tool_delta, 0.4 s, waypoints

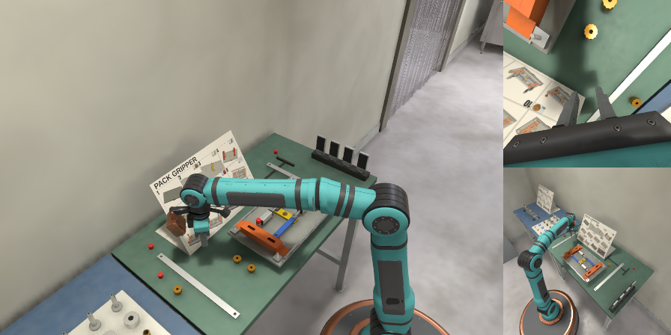R -183 1020 868, 1 100 0, 14 0 -99, 31. Base. Camera 1130, -1 63 77, 100 2 0

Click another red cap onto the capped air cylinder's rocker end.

R393533526500500543500 B500500500
